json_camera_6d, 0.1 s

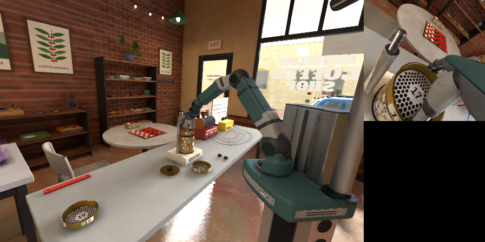R 28 76 1201, -1 98 18, -54 -15 83, 96, tips 17 -26 116, 21 110 121, 4 109 125. Base. Camera 550, 4 -97 -22
{"arm": {"position": [0.028, 0.076, 1.201], "rotation": [-0.844, 0.085, -0.530, -0.537, -0.155, 0.829], "gripper": 0.096, "thumb": [0.017, -0.026, 0.116], "index": [0.021, 0.110, 0.121], "middle": [0.004, 0.109, 0.125]}, "base": [0.000, 0.000, 0.000]}

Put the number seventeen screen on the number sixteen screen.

{"arm": {"position": [0.027, 0.079, 1.203], "rotation": [-0.843, 0.084, -0.531, -0.537, -0.155, 0.829], "gripper": 0.096, "thumb": [0.014, -0.014, 0.120], "index": [0.019, 0.084, 0.126], "middle": [0.005, 0.089, 0.127]}, "base": [0.000, 0.000, 0.000]}
